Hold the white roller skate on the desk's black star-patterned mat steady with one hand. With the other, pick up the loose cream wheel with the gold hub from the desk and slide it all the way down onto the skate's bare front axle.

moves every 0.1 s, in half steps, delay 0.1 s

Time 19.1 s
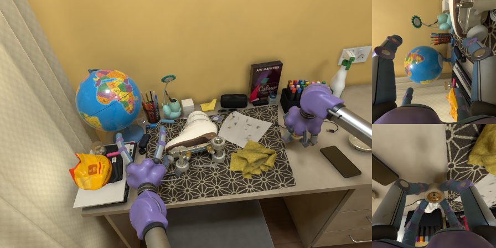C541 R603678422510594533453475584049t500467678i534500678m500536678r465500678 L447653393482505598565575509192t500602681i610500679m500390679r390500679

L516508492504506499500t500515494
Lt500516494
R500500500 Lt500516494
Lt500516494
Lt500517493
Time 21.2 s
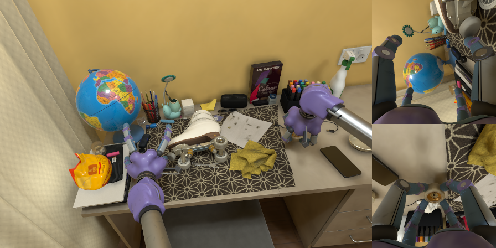C541 R603678422510594533453475584049t500467678i534500678m500536678r465500678 L448654400486515598553585495195t500606680i610500679m500390679r390500679

L526496494506516498500t500502500
L525498492506514498500t500504499
L519498495505510496500
L516500496503506497500t500504499
L509500496t500504498
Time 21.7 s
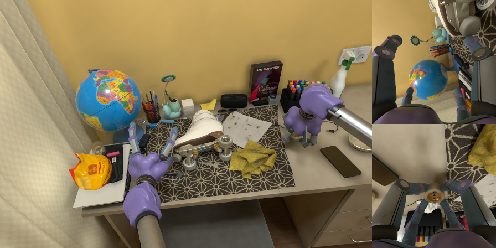C541 R603678422510594533453475584049t500468678i534501678m500536678r465500678 L454653399498511599551586491195t500607680i610500679m500390679r390500679

Lt500505498
hold
Lt500506498
Ri476501489r524500489
R498490501 L497502497499500492500
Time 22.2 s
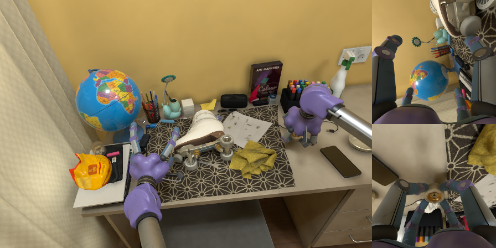C541 R603678422510594533453475584049t500468678i534501678m500536678r465500678 L454653398499510599551586492195t500608680i610500679m500390679r390500679

R496474500 L487500494499496486500t500506497
R489454498 L480494493500492478500
R481440495 L479488491502490471500t500502499
R463430493497496499500 L485490495502488467500t500497501
R444426489495490498500 L496496500503486464500t500496502
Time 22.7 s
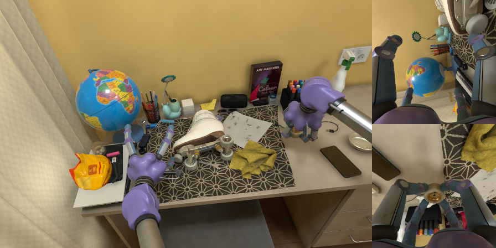C541 R600669422510594534453475584049t500468678i534501678m500536678r465500678 L451651397496510599563578494195t500614677i610500679m500390679r390500679

R422436487493484498500 L503504503504486466500
R408454484493480498500 L504512500503486469500
R397472482491476499500 L504520499502488471500
R392484482490474497500 L501522497501490476500
R391490480490472497500 L499520496501494485500
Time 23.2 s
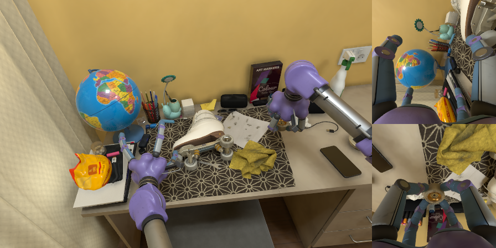C541 R580655418506595530440480577049t500468678i534501678m500536678r465500678 L451653397487510599583555505195t500610679i610500679m500390679r390500679

R391492480491470499500 L497516497
R394492481489468500500 L497512499
R394492481489468500500 L498510501
R393492479492468501500t501522488i477500489r524501489 L501508502
R393492479493470503500 L502508499
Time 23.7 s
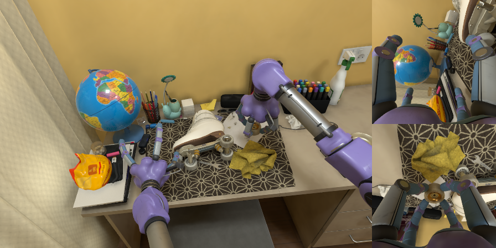C541 R551652413500598521420488559049t500468678i534501678m500536678r465500678 L450657397485511598587549508195t500610679i610500679m500390679r390500679

R392494482493470503500
R392494482494472502500 L500506500
R393496479496476501500
R394496481497478503500 Lt500502499
R395500483497482503500 Lt500502499
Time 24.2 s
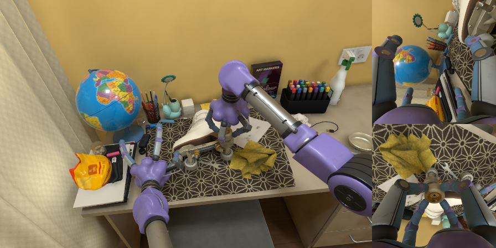C541 R522651407495599514408490537049t500468678i534501678m500536678r465501678 L450658397486511598587548507195t500608679i610500679m500390679r390500679

R397502482499490503500 Lt500503499
R405508481499496503500 Lt500503499
R419510484501498502500
R436514490
R452514493 Lt500503499
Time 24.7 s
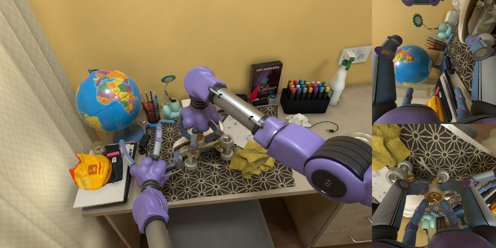C541 R496652402492599512405489528049t500468678i534501678m500536678r465501678 L450658397486511598587548507195t500609679i610500679m500390679r390500679

R470512494
R484508498t501522488i477500490m499470484r523501490
hold
hold
hold
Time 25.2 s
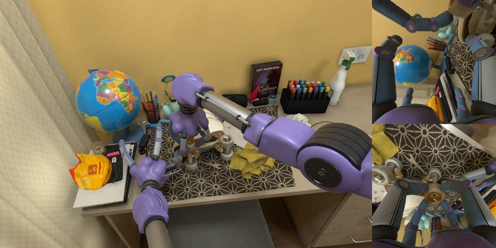C541 R488655400492599512405489528049t500468678i534501678m500536678r465501678 L450658397486511598587548507195t500609679i610500679m500390679r390500679

Lt500504498
R498500501
R498502501
R496506501
R498510501
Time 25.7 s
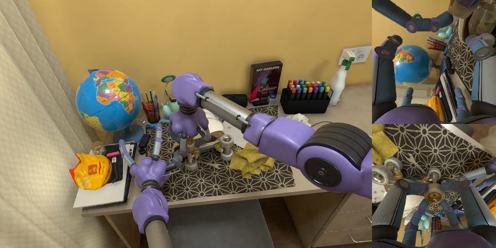C541 R488655400492599512405488528049t500468678i534501678m500536678r465501678 L450658397485511598587548508195t500610678i610500679m500390679r390500679

R498508501
R499510498
R500508500
R500508500 Lt500504499
R500508500
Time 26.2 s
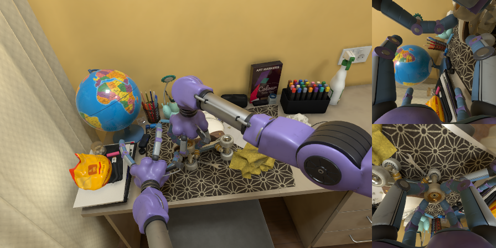C541 R488658400492599512405488528049t500468678i534501678m500536678r465501678 L450658397485511598587548508195t500610678i610500679m500390679r390500679

R500508500
R500510500
R499508498
R499506496
R499504498
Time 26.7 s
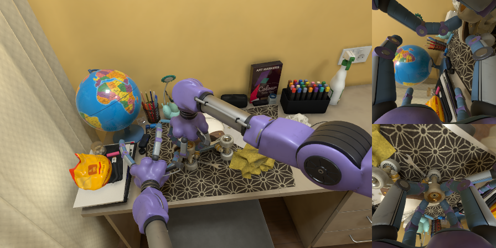C541 R488660400491599512405488528049t500468678i534501678m500536678r465501678 L450658397485511598587548508195t500610679i610500679m500390679r390500679

R503504503
R503504503t501522488i478500490m500469484
R497502499
R497504499
R503504503
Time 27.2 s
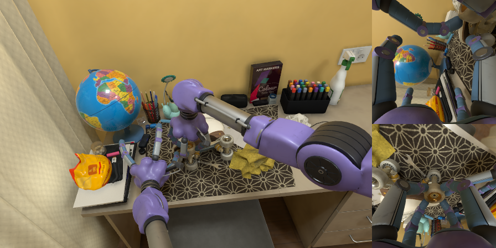C541 R488660400491599512405488528049t500468678i534501678m500536678r465501678 L450657397485511598587548508195t500610679i610500679m500390679r390500679

hold
R501502502
R498502501 Lt500503499
Rt501522488m499469483r522500491
hold
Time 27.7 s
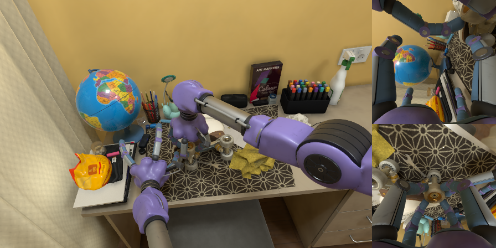C541 R488661400491599512405488528049t500468678i534501678m500537678r465501678 L450658397485511598587548508195t500610679i610500679m500390679r390500679

R500500500
hold
hold
R500504500
R500512500
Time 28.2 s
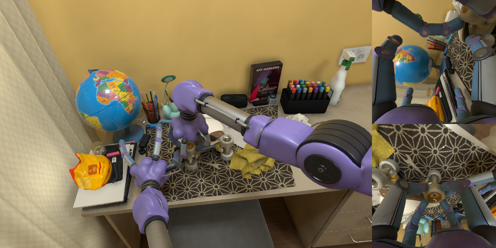C541 R488661400491599512405488528049t500468678i534501678m500536678r465500679 L450658397485511598587548508195t500610679i610500679m500390679r390500679

R500516500
R500514500
R500512500
R501510502
R501508502 Lt500504498
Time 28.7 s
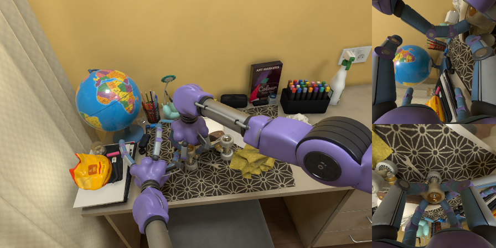C541 R488665400491599512405488528049t500468678i534501678m500536678r465500679 L450658397485511598587548508195t500610679i610500679m500390679r390500679

hold
hold
R502502499t501516492i484500494m500477489r516501494
R500500500t500505498i495500499m500493498r505500499
R500500500t500499500i501500500m500501500r499500500
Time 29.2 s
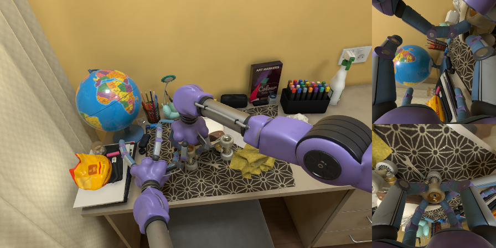C541 R488665400491599512405488528049t500468678i534501679m500537678r465501679 L450657397485511598587548508195t500610679i610500679m500390679r390500679

R500498500t500497500i503500500m500503500r497500500
R500492500t500494500i505500500m500505500r494500500
R501480502t500487500i512500500m500512500r488500500
R501462502i511499500m500510501
R506448504i507499500m500505501r494500500 L501504497
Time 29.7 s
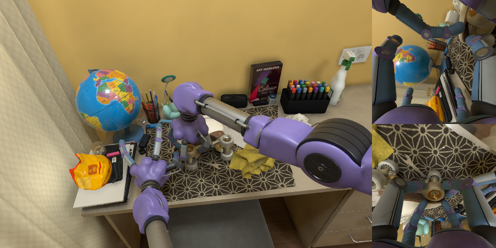C541 R488662400491599512405488528068t500457678i543501679m500545679r457501679 L450657397485511598587548508195t500610679i610500679m500390679r390500679

R524438508t500498501 L501496497500500504500
R546436514t500493501i506500500m500505500r494499500 L501486497504500505500
R561442519t500482501i517500500m500516500r483499500 L500474496511500506500
R569452523 L495468491518500508500t500499501
R563464518 L489468483527500509500t500497501
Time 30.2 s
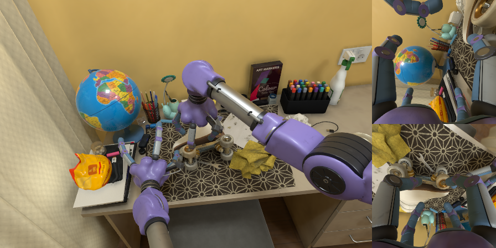C541 R498646403491599513405488528096t500442679i557500679m500557679r443500679 L450654396485505599586550510195t500613677i610500679m500390679r390500679

R553472516 L481468473530500510500
R534482510 L475472469520500507500t500498501
R519490505 L474474467
R510494503 L476476466
R508496503 L479480467497500499500
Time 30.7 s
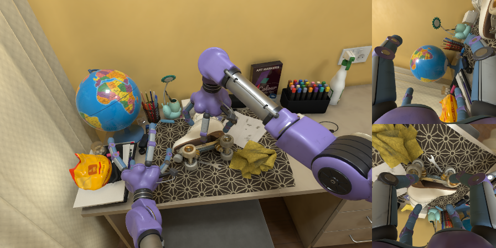C541 R508640406491599512405488528109t500435679i564500679m500564679r436500679 L445646389485489598583553518195t500610679i610500679m500390679r390500679

L486484475492502497500
L488486481488500496500
R500498500 L488486485486500497500
L488488485486500497500
R500500500 L485486482485498495500
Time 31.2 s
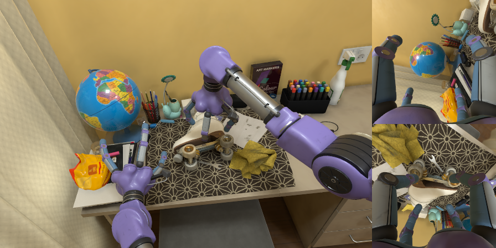C541 R509640407491599512405488528109t500435679i564500679m500564679r436500679 L441642383486499599584552513195t500610679i610500679m500390679r390500679

L486486480485498495500
L486484480487500494500
L486490482490500495500
L488490485
L493494492497500499500
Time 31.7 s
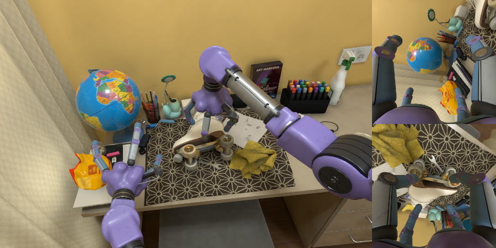C541 R509640407491599512405488528109t500435679i564500679m500564679r436500679 L437639378485510598586550508195t500610679i610500679m500390679r390500679

hold
hold
hold
hold
hold
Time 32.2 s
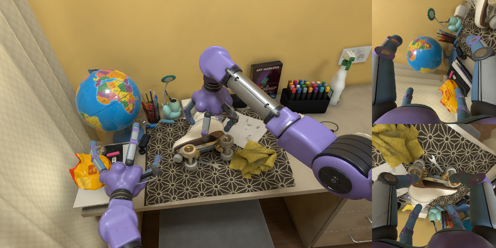C541 R509640407491599512405488528109t500435679i564500679m500564679r436500679 L436638377485511598587549508195t500610679i610500679m500390679r390500679

hold
hold
hold
hold
hold
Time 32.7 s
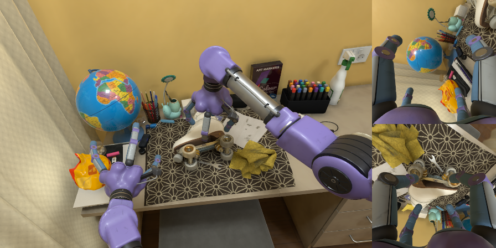C541 R509640407491599512405488528109t500435679i564500679m500564679r436500679 L436638378485511598587549508195t500610679i610500679m500390679r390500679

done
